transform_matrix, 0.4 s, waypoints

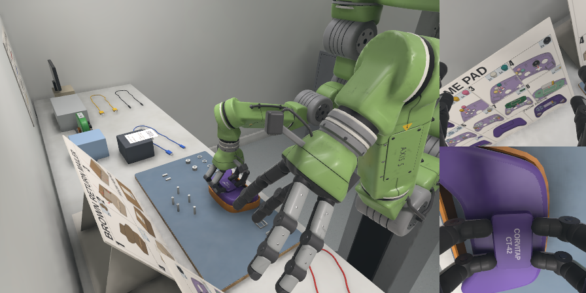R 473 -88 51, 2 0 -100, 95 32 2, 32, tips 18 -24 126, 18 24 127, -18 24 127, -18 -24 126. L 549 362 342, 64 12 -76, -16 -94 -29, 126, tips 18 74 147, 18 -74 147, -18 -74 147, -18 74 147. Base. Camera 654 596 622, -19 -84 -51, -98 22 0
right matrix: -0.323 0.946 0.024 0.473 0.946 0.323 0.004 -0.088 -0.004 0.024 -1.000 0.051; gripper: 0.032; thumb: 0.018 -0.024 0.126; index: 0.018 0.024 0.127; middle: -0.018 0.024 0.127; ring: -0.018 -0.024 0.126
left matrix: 0.748 -0.160 0.644 0.549 -0.306 -0.944 0.121 0.362 0.589 -0.287 -0.755 0.342; gripper: 0.126; thumb: 0.018 0.074 0.147; index: 0.018 -0.074 0.147; middle: -0.018 -0.074 0.147; ring: -0.018 0.074 0.147
base: 0.000 0.000 0.000

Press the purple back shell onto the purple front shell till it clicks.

right matrix: -0.322 0.947 -0.001 0.467 0.947 0.322 -0.001 -0.091 -0.001 -0.001 -1.000 0.026; gripper: 0.028; thumb: 0.018 -0.024 0.129; index: 0.018 0.020 0.129; middle: -0.018 0.019 0.129; ring: -0.018 -0.020 0.129
left matrix: 0.751 -0.161 0.640 0.552 -0.306 -0.944 0.122 0.361 0.585 -0.288 -0.758 0.341
